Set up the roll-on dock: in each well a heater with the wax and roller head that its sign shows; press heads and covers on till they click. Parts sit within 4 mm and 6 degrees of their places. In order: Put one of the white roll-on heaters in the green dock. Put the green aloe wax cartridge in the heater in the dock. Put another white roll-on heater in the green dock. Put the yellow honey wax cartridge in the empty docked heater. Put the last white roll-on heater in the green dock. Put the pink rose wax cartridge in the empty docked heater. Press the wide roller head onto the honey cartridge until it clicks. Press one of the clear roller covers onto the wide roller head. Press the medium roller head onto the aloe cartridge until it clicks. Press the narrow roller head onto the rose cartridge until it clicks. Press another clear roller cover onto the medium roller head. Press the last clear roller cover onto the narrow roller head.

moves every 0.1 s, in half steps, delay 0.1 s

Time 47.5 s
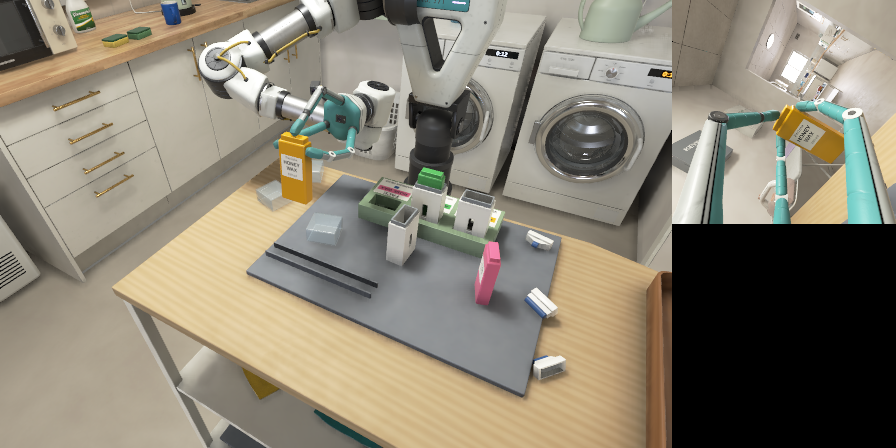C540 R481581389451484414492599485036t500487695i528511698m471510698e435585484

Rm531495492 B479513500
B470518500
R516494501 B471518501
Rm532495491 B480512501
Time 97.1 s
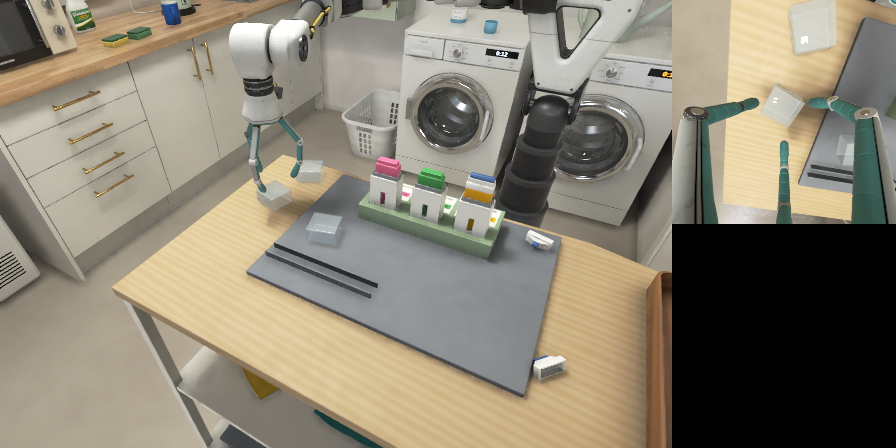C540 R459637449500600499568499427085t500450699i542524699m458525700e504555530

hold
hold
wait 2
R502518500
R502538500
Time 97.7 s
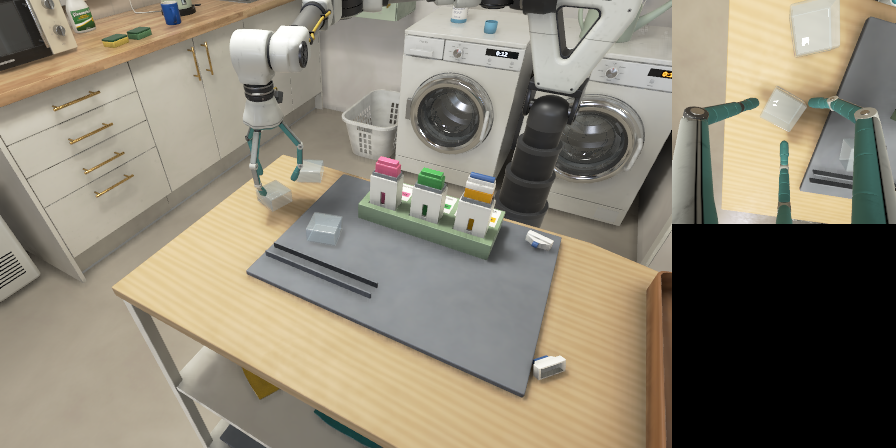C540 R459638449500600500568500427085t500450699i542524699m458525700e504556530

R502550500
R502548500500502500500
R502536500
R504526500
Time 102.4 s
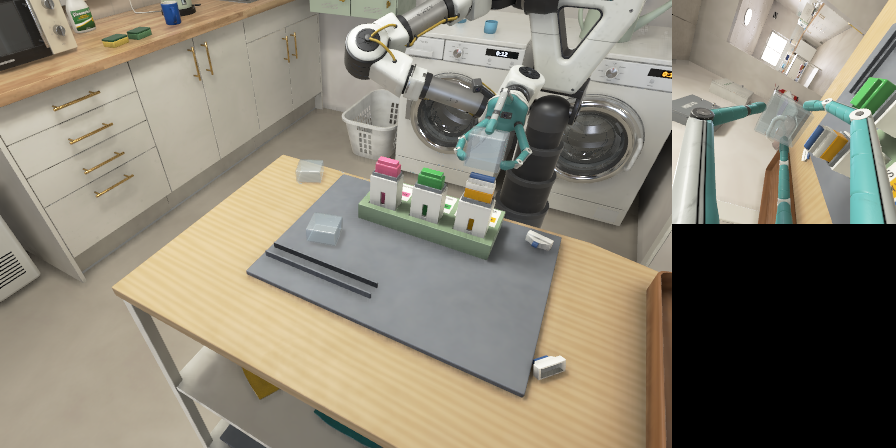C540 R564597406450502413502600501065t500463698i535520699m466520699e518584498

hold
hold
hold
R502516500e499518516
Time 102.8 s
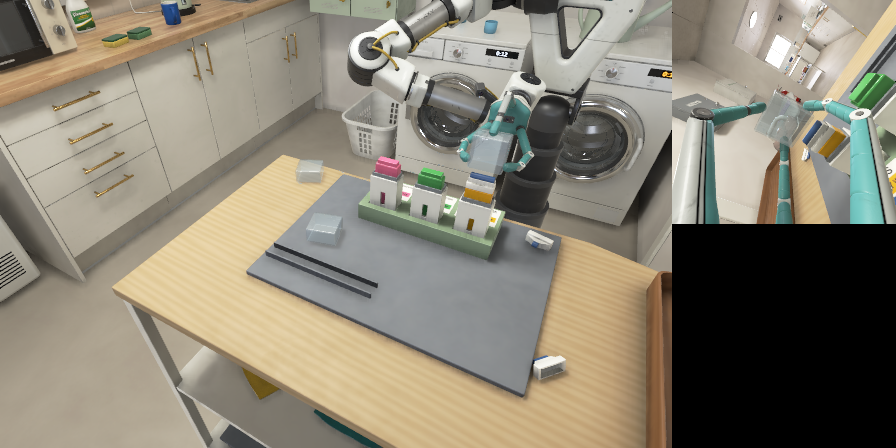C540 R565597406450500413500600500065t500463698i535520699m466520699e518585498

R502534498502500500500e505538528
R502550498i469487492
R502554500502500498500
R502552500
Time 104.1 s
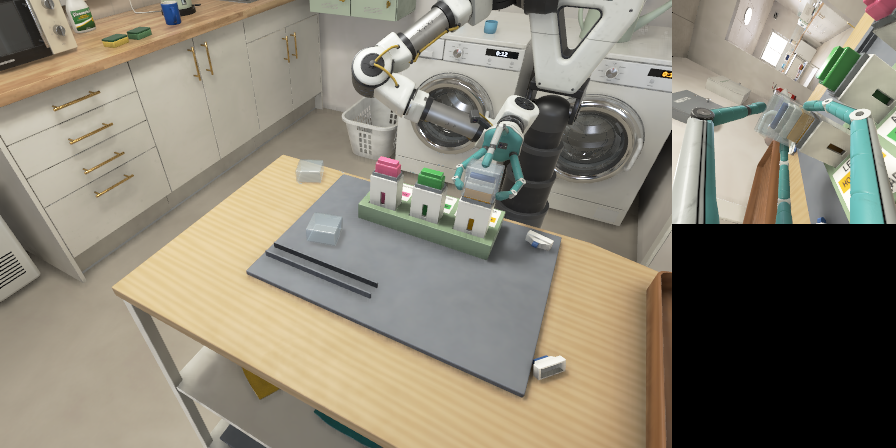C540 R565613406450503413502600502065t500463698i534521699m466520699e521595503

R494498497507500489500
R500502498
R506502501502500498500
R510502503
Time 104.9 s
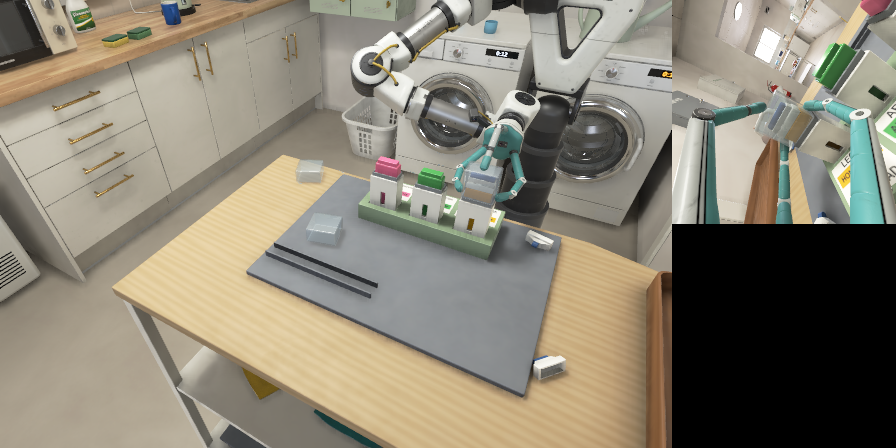C540 R565614405450507414506600505065t500463699i535520699m466521699e521595503

R504504502495500509500
R502504502e502518520
Re500512518
hold
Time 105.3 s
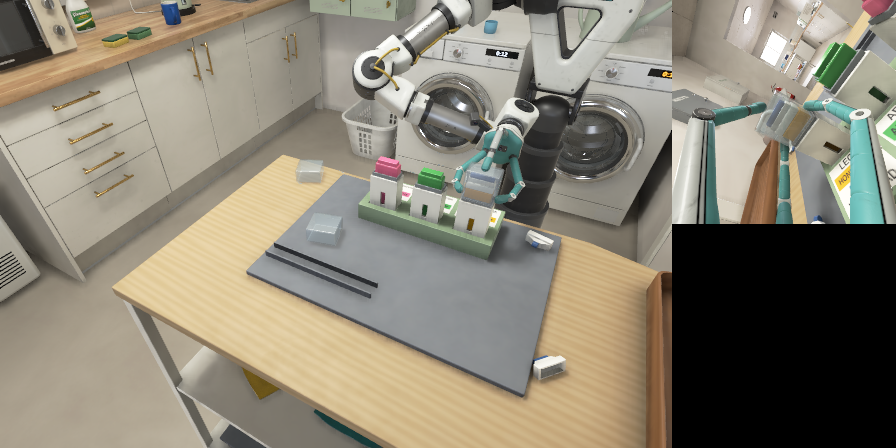C540 R565615405450503414501600502065t500463699i535521699m466521699e522598505

hold
R502498500
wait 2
R502502500t500526494i455481485m543479485
R502506500t500529492i452479482m547477482
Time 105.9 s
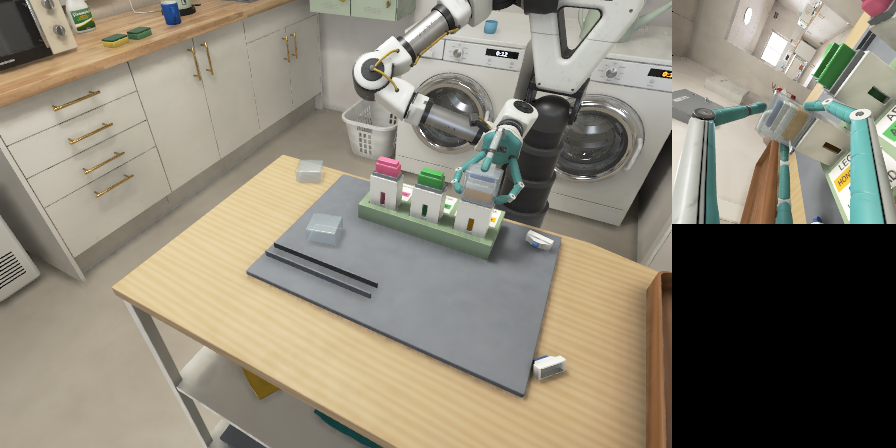C540 R565615405450502414501600502065t500464699i534521699m466521699e522599505

R502512502i451478482
R504514502m548477482
R502516502
R502520500
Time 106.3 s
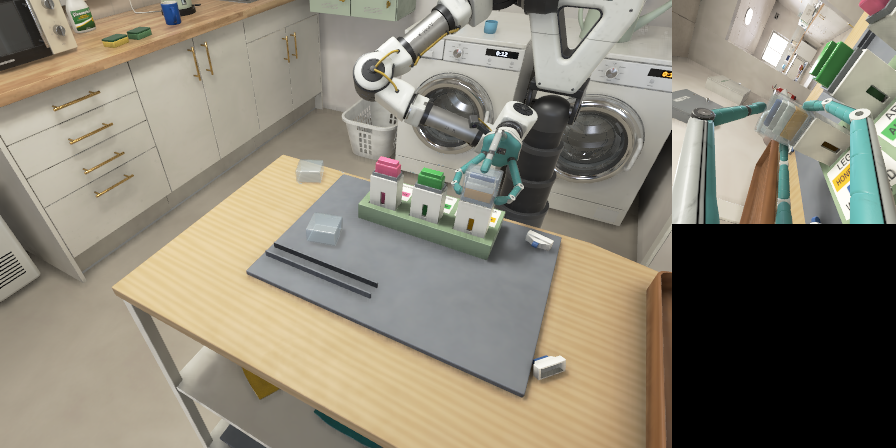C540 R565616405450501414501600501064t500462698i534519699m466519699e522599506

R502522500
R502524502
R502526502
R502528502
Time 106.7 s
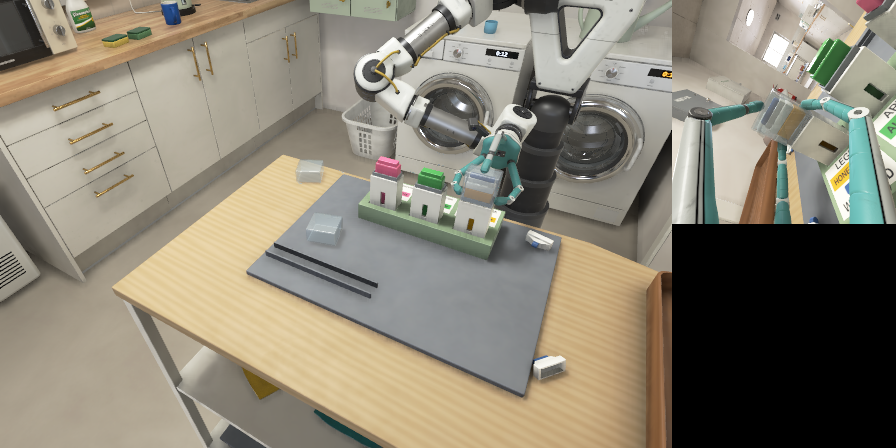C540 R565617405450501414501600500065t500458698i534515699m466515699e522600506

Rt500537490i456479484m543479484
hold
R502522502
hold
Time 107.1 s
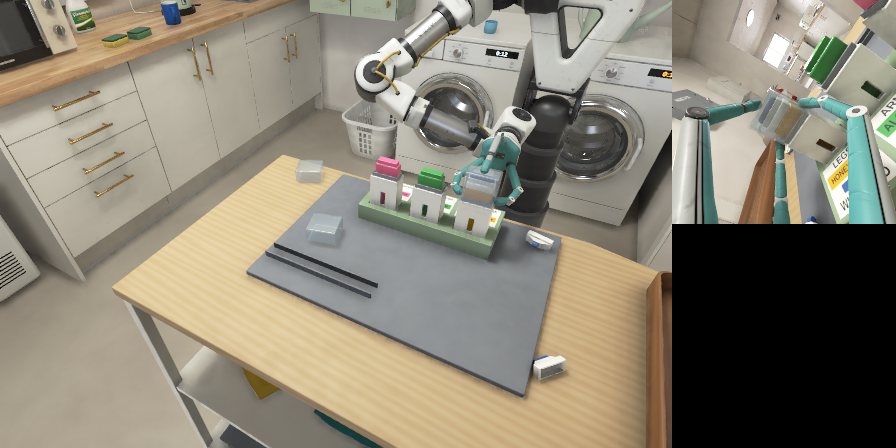C540 R565618405450500414501600500065t500455698i534511698m466512698e522600506

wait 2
R502510502t500521497i477491495m523491495
R502502502t500501500i500500501m500500501
R502496502t500499500i501501500m499501500
R502488502t500499500i501501500m499501500
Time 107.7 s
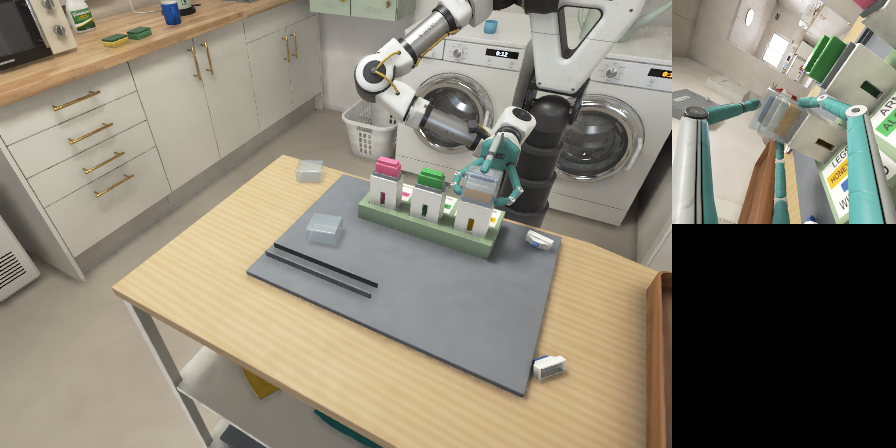C540 R565618405450502413501600501069t500452698i536511699m465511699e522600506

R502482502i501502500m499502500
R502480502t500498500i502501500m499501500
R504484502t500496500i506508500m493508500
R504490500t500498501i505509500m493511500
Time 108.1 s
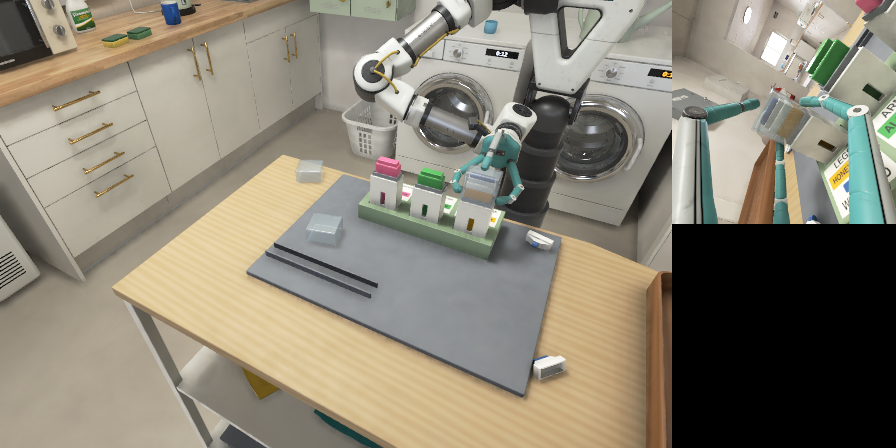C540 R564616406450503414501600502073t500451698i538513699m462513699e522600506

Rt500501501i503509500m496509500
Rt500503501
Ri500503500m501501500
hold
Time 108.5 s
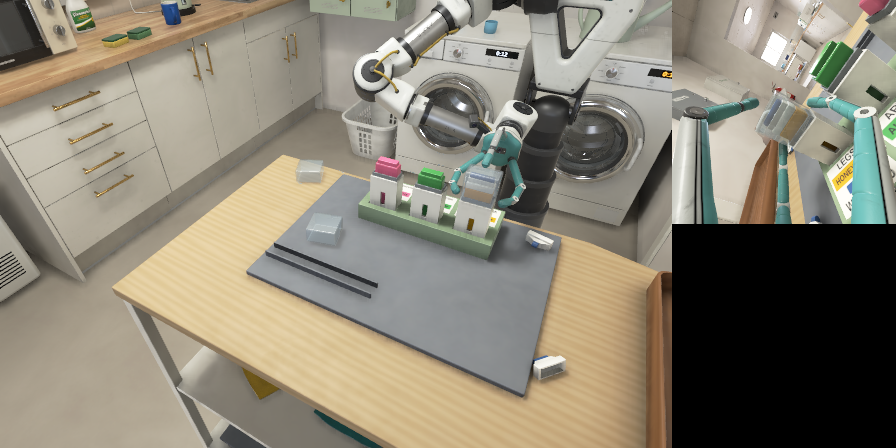C540 R565615405450502414501600502083t500452700i541523699m458524699e522599506

hold
R514486519
R526474538e503514516
R538456559e511540535
R540442565e523562552
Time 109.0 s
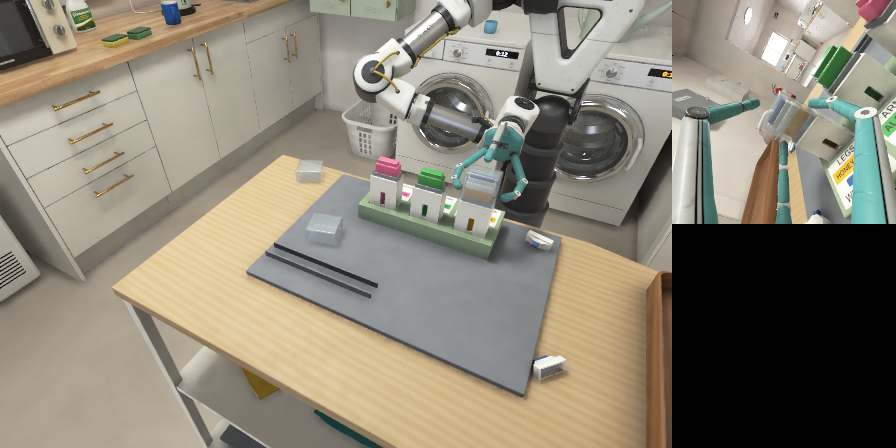C540 R567613409450502413501600502083t500452700i541524699m458524699e522600506

R526420544e522554544
R509404513e519538528
R495400490e508510503
R492412483e501494488
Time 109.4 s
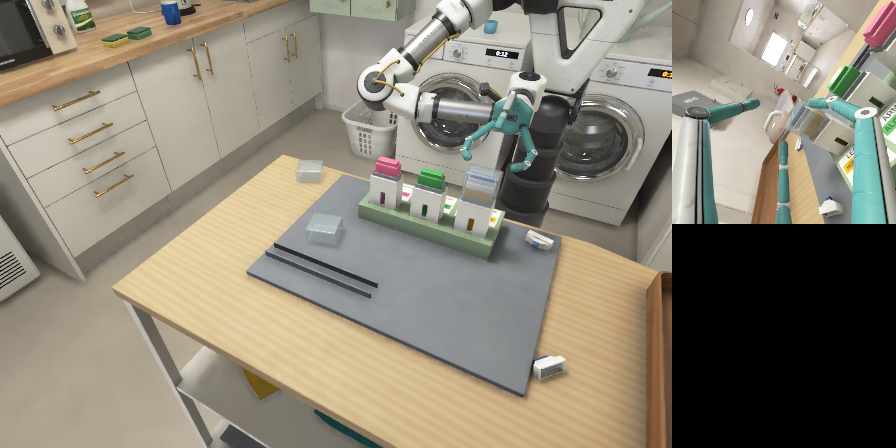C540 R570598415450503414502600503083t500452700i541524699m458524699e526609512

R495438488e497486488
Re495490494
hold
hold
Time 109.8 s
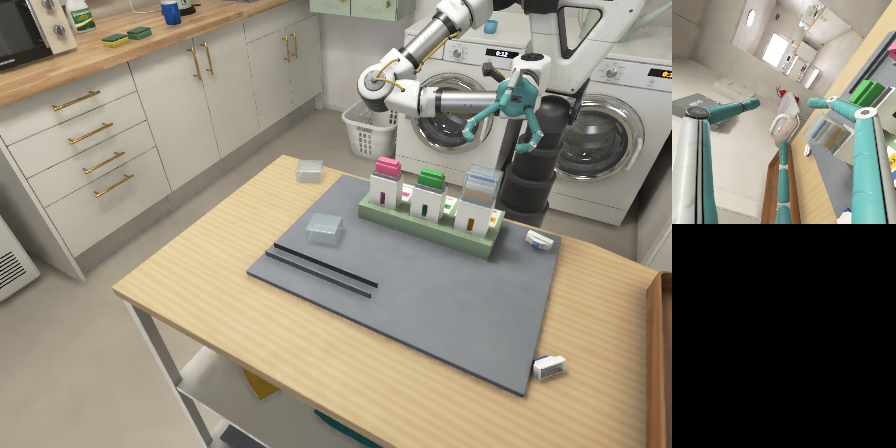C540 R569591413450503414501600502083t500452700i541524699m458524699e526608510

hold
B500501500
B503508500
B507521500
B512535500
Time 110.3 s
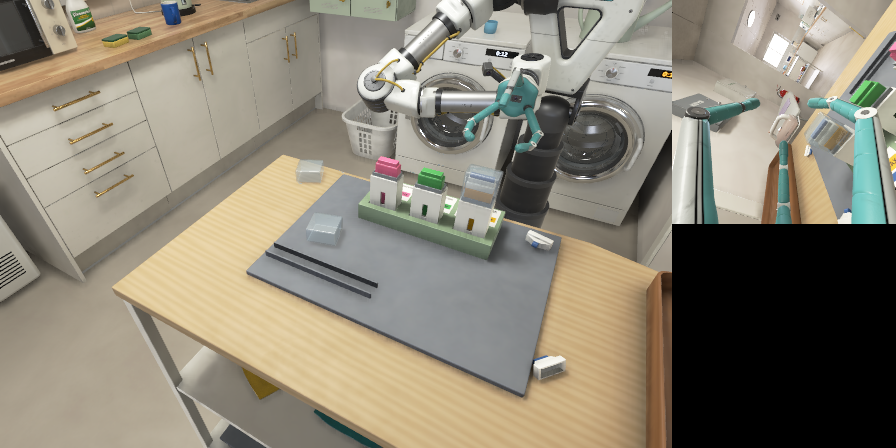C540 R569590412450502413502600502083t500452700i541524699m458524699e528608507

B516547500
B519554501
B519556501
B518552500
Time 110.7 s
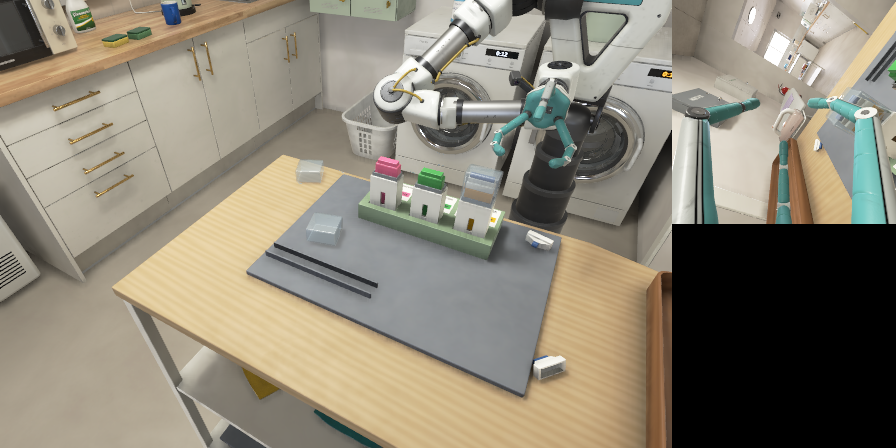C540 R581591397450502413501600502083t500452700i541524699m458524699e540609491

B516543500
B512532500
B507518501
hold
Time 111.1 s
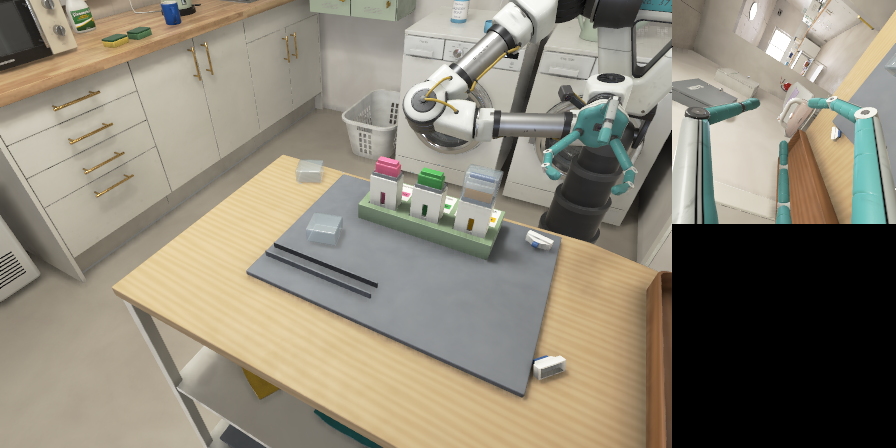C540 R596591378450503414501600502083t500452700i541524699m458524699e551608476

hold
hold
hold
R508498495500500500500
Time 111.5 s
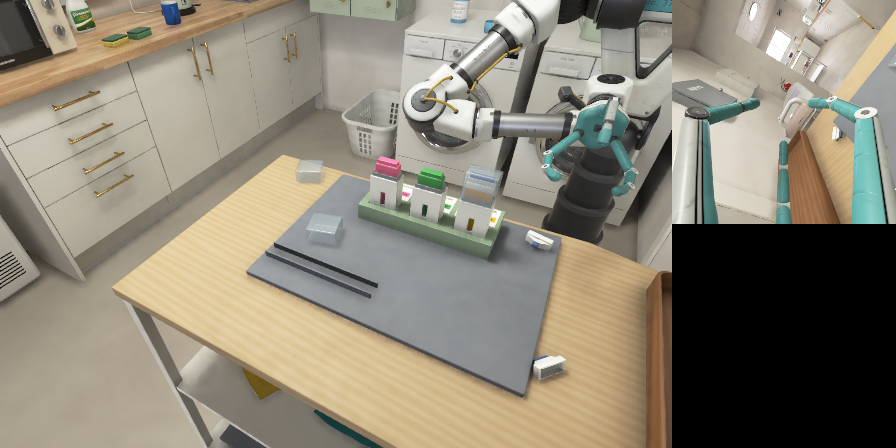C540 R593591380450502413502600502083t500452700i541524699m458524699e550608477

hold
R510498497
hold
hold
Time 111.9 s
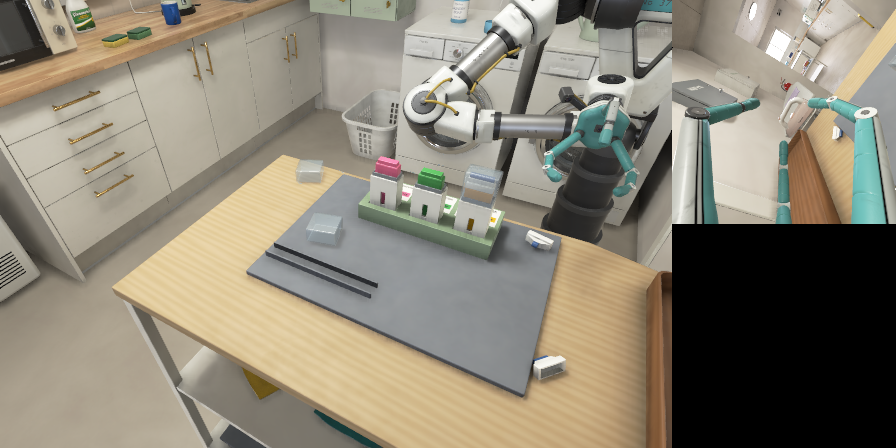C540 R595591379450503413502600502083t500452700i541524699m458524699e551608475

hold
R496502476501502492500
R489508447502504482500t500503500i498499501m503499501
R480514413503508466500t500505500i496498501m505498501
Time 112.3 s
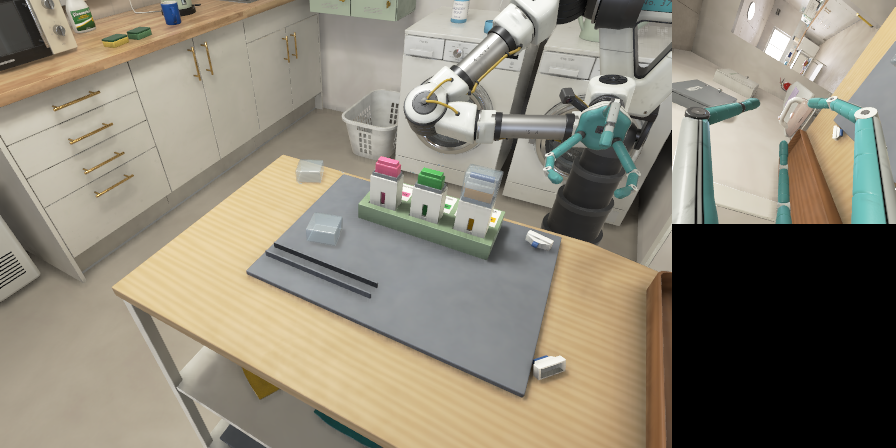C540 R594591375449505414505600503083t500452700i541524699m458524699e552609474

R474520392506512451500t500505500
R469526382506518435500t500504499i495497499m505497499
R469530382507524423500t500515497i481489496m519489496e553516427
R472534394508532417500t500501500i499500500m501500500
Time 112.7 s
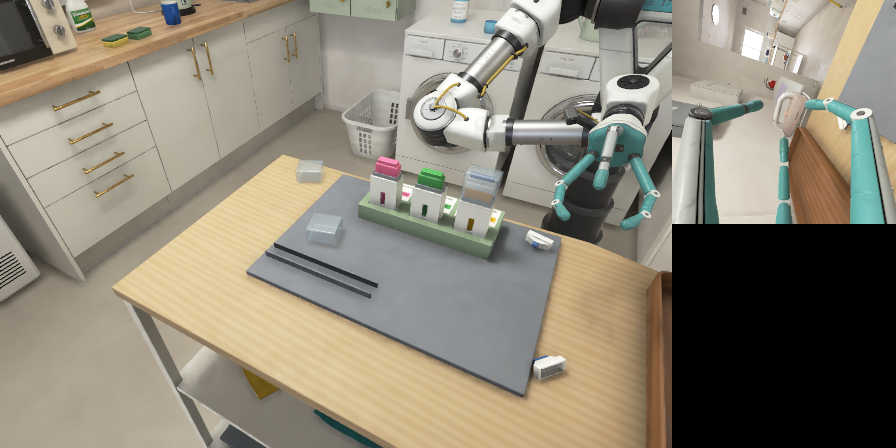C540 R588597357446525419538592503063t500461698i532519699m467519699e559611464

R477536408508538417500t500497501
R480536419509544419500t500492502i510506502
R481536429509550421500m496502500
R482536435511556425500
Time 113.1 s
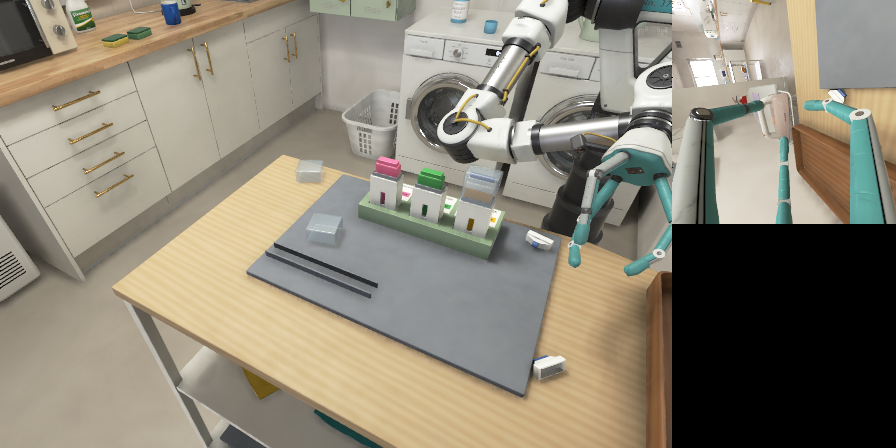C540 R584605343447554434576565493071t500458700i536521700m464521700e573614449

R484538437511560429500
R484538439512564435500
R485538441512568439500
R485538443515572444500
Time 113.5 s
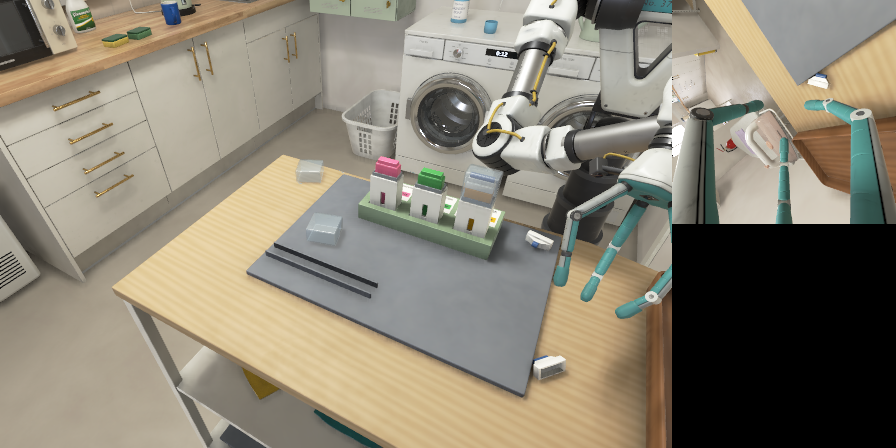C540 R581614334454578457588533465072t500458700i536521700m463521699e589610434

R485538447517574448500
R487540451518578454500
R488542461520580460500
R494544476523578466500e546382433
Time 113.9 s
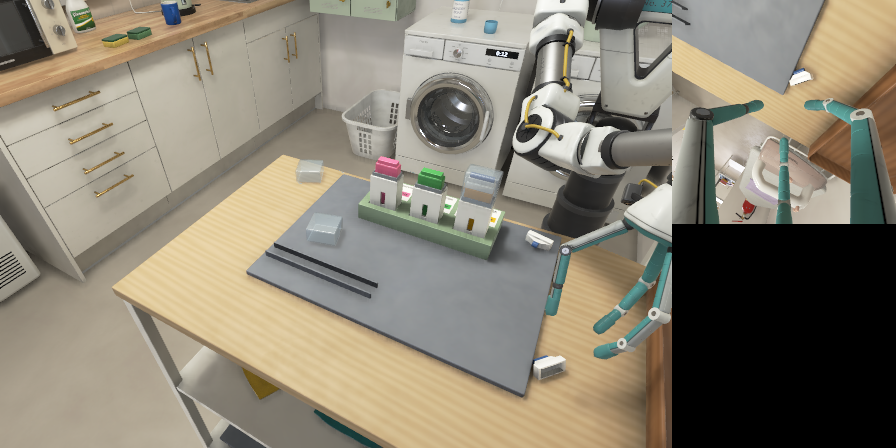C540 R579622327466593485571515431072t500458700i536521700m463521699e602596419

R496544496523576472500e533382445
R500546522522568478500e523410462
R504548540521560484500e518444478
R504552544515542491500
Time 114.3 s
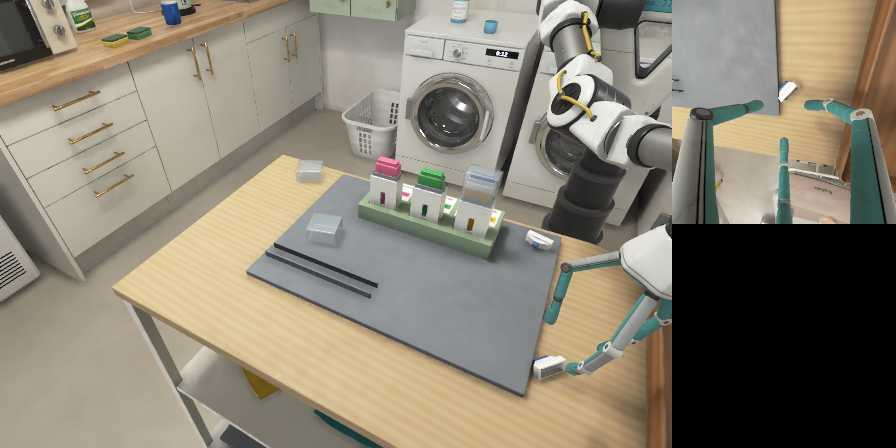C540 R579629329478597507544517412072t500458700i536521700m463521699e606582413

R501550536510528495500
R500536524
hold
hold
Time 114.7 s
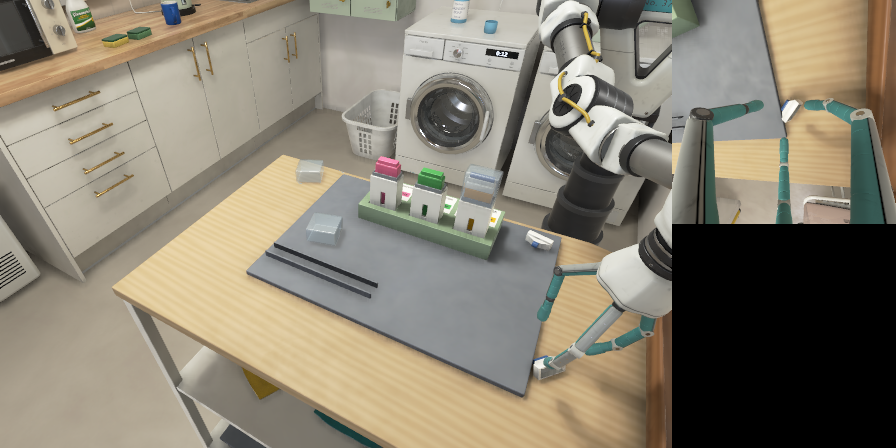C540 R579637335483597516530521407072t500458700i536521700m463521699e607582413

hold
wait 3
R502498504
hold
hold
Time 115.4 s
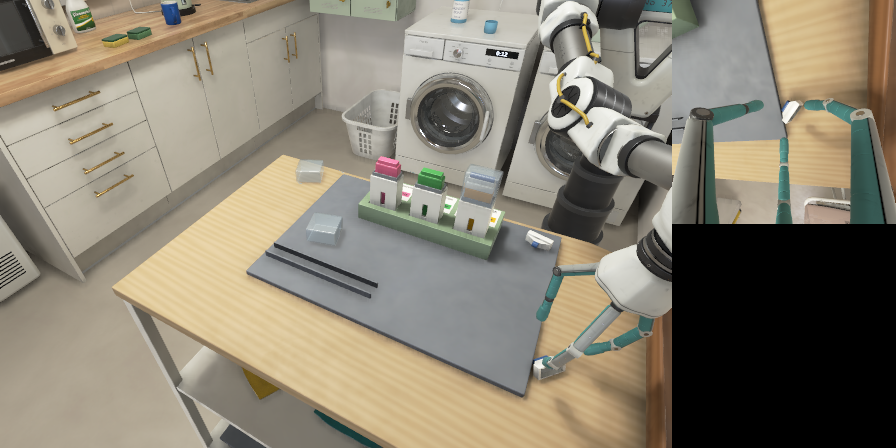C540 R579637335483597516530521407072t500458700i536521700m463521699e606583413

R504498504
hold
hold
hold
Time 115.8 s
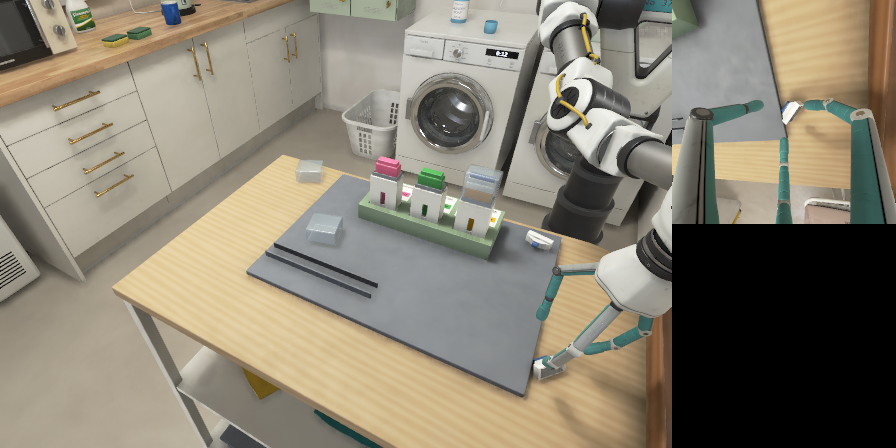C540 R580637336483597516530521407072t500458700i536521700m463521699e606583413

R498518504
R495538509
R493550511
R493546511502500498500
R495538509
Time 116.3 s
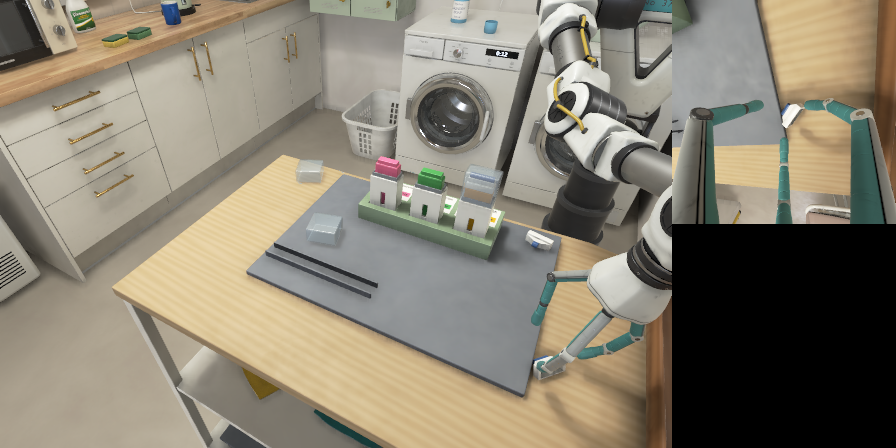C540 R579643336483597516530521407072t500458700i536521700m463521699e606587414

R497526506
R498516504
hold
hold
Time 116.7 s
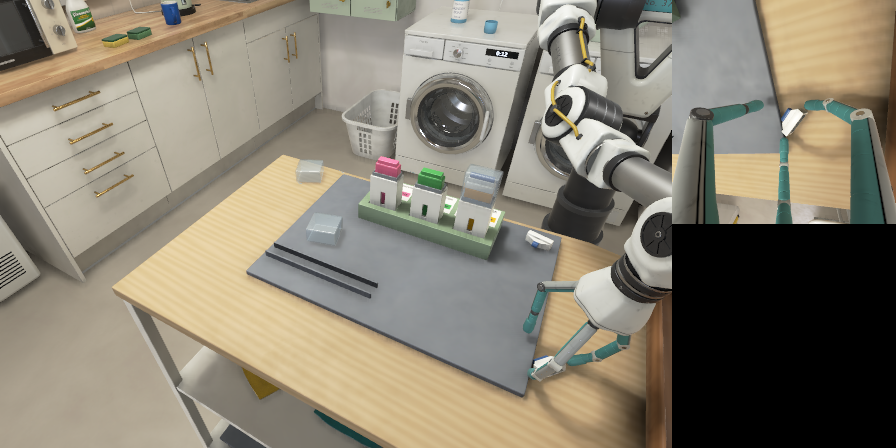C540 R578648337484597517530521407072t500458700i536521700m463521699e606587415

Rt500503500i498498500m502498500
Rt500505500i496497500m504497500
Rt500505500i496497500
Rt500505500i495498500m504498500
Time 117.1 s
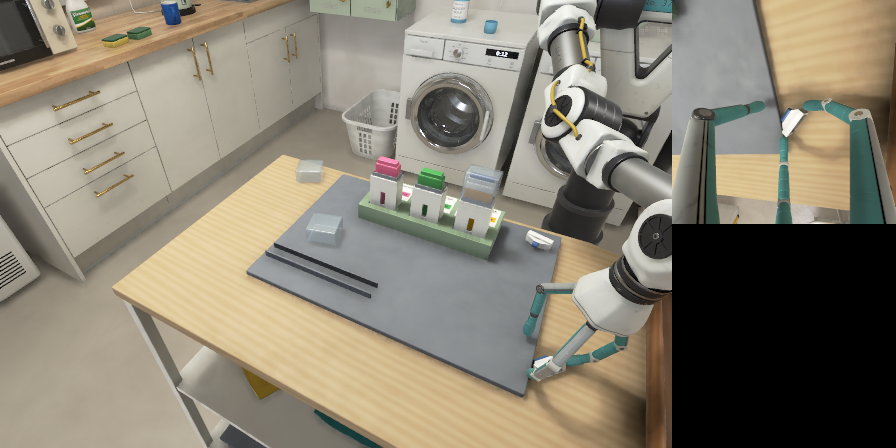C540 R577648337484597517530521407063t500462700i533519700m466519699e606587415

Rt500505500i495498500m504498500
Rm504498500
Rt500505499i493496499m507496499
Rt500512497i483490496m516491496
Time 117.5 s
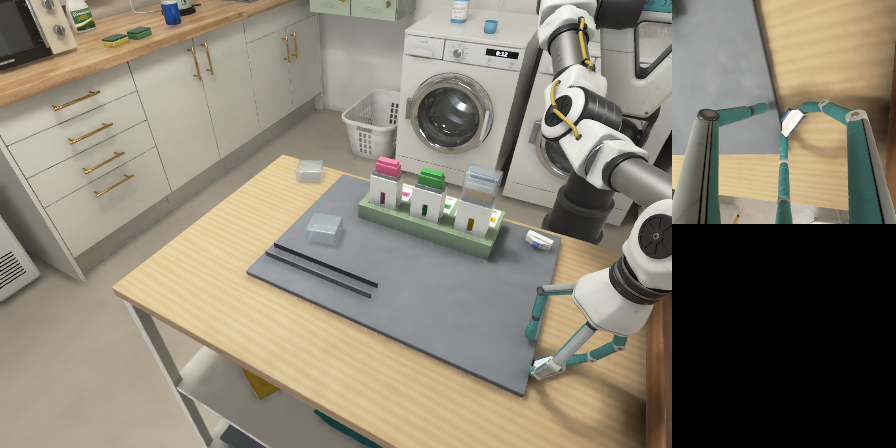C540 R578648337484597517530521407055t500468700i530518700m470517699e606587415

Rt500499500i498499500m502499500
Rt500496501
R502498504i498502500m501503501
Ri497501499
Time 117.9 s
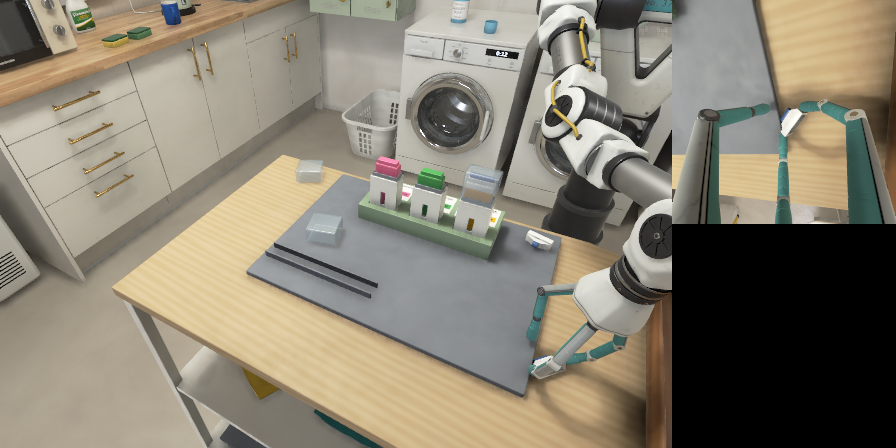C540 R578648337484597517530521407054t500468699i531516700m470516700e606587415

Ri496500499m503501500
hold
Rm504499499
R504490502498500500500i496499499
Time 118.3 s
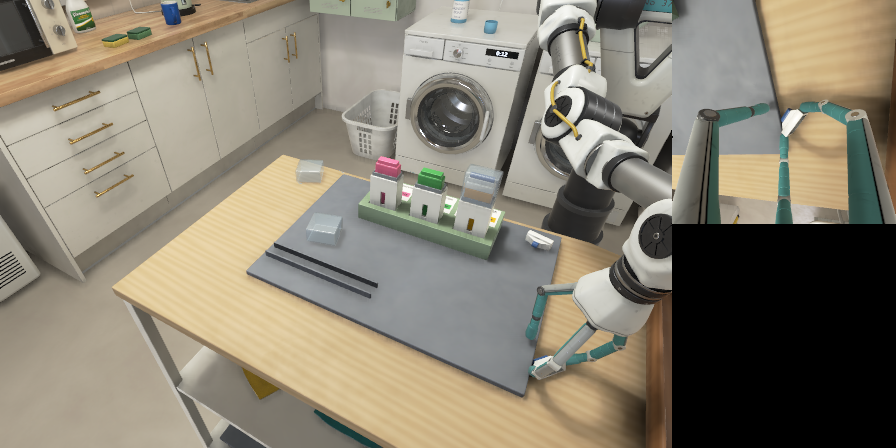C540 R578648337484597517530521407055t500468700i530517700m470518700e606588415

R506474499496500498500i495499499
R514466495489500489500m504499499
R525470490478500478500m505499499
R529490489473498472500i495499499
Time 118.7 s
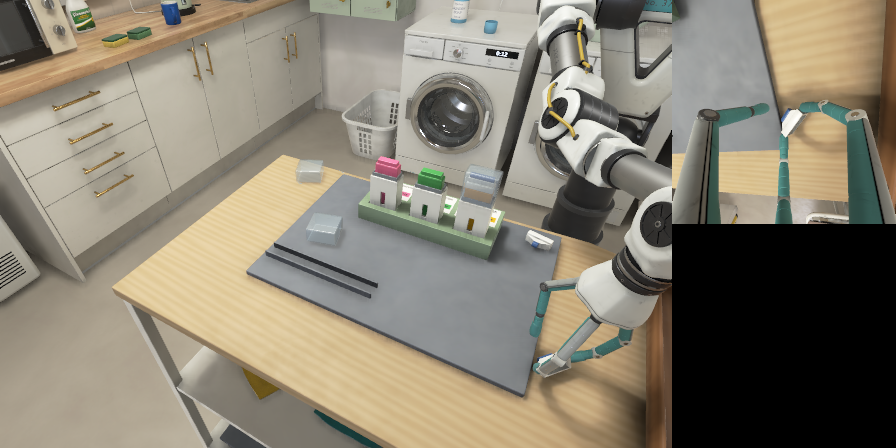C540 R580644336489599511531514406055t500468700i530517699m470517700e604590416

R525514490476498478500i494499500
R516530495485498485500e482534522
R510538497m506498499e481520516
R506532499i494499499e485510509
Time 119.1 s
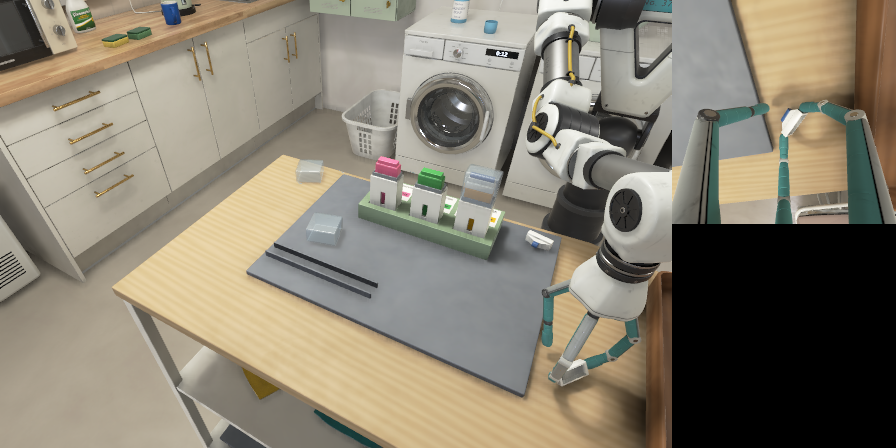C540 R583648334500600500533501405054t500468700i530517700m470517700e602598421

Ri493499499
hold
Rm507499500
hold
Ri493499498m507499499
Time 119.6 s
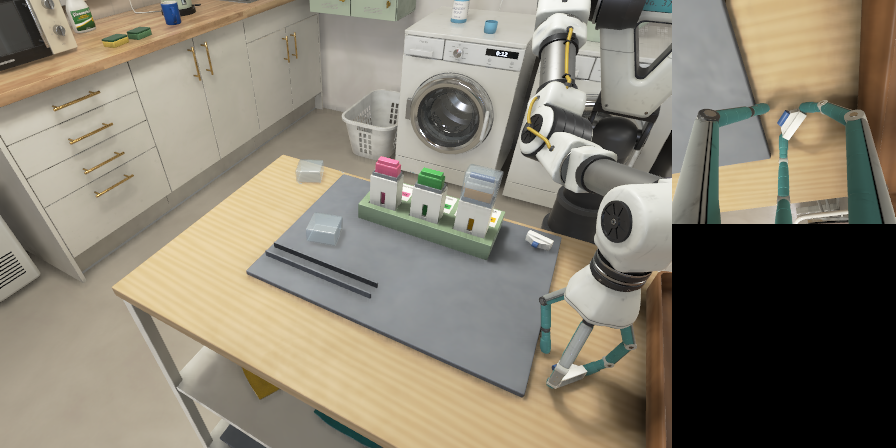C540 R583650333500600500533500405054t500468700i529517700m470516700e601598421

Rm508499499
R504502500
R506504497
R506506495i492498499
R505504493m508500498
R505502493i492499499m509500498
